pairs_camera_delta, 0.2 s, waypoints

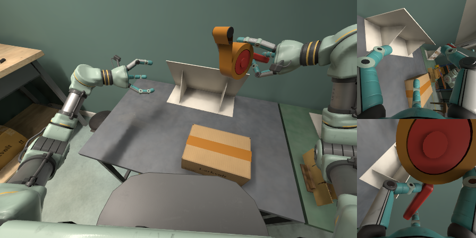R 252 -201 501, -61 -17 78, 8 -99 -15, 119, tips 0 4 130, 82 49 139, -91 48 135. L -136 -189 629, 88 -15 46, 23 -70 -68, 112, tips 0 64 147, 55 -32 146, -55 -32 147. Base. Head 3 50. Camera 637, 0 -64 -77

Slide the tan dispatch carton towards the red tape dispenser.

R: position x=+39 y=+17 z=+3 rotation rx=-14.1 ry=-0.7 rz=+14.9 grip=-1 thumb thumb_x=+0 thumb_y=+14 thumb_z=-15 index index_x=-3 index_y=-12 index_z=+4 middle middle_x=+3 middle_y=-10 middle_z=+5 | L: position x=+0 y=+0 z=+0 rotation rx=+0.0 ry=+0.0 rz=+0.0 grip=-1 thumb thumb_x=+0 thumb_y=+0 thumb_z=+0 index index_x=-1 index_y=+0 index_z=+0 middle middle_x=+0 middle_y=+0 middle_z=+0 | base forward=+0 left=+0 turn_left=+0.0
